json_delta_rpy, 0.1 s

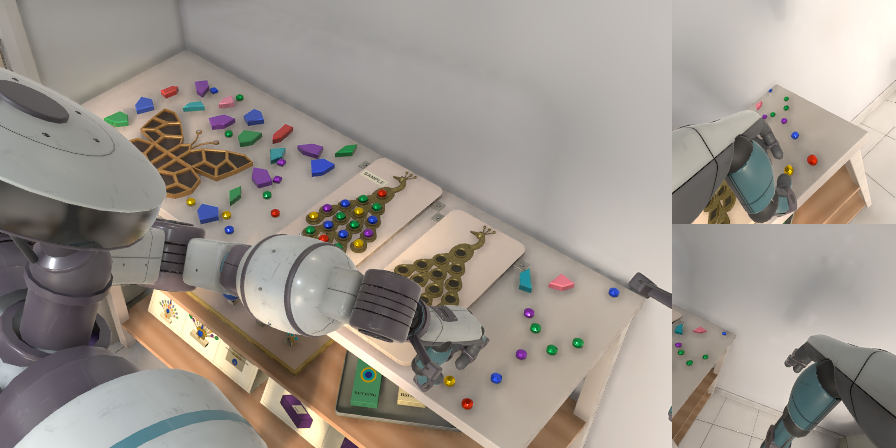R 719 -381 264, 0 0 -100, 100 0 0, 119, tips 21 -14 152, 30 130 154, 6 130 155. L 609 -62 30, 0 0 -100, -100 6 0, 15, tips 24 -33 133, 26 -83 135, 8 -55 93. Base. Camera 2 -543 1083, 45 56 -69, 77 -64 -1

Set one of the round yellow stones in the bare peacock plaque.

{"left": {"position": {"x": 1.3, "y": 0.1, "z": -3.2}}}
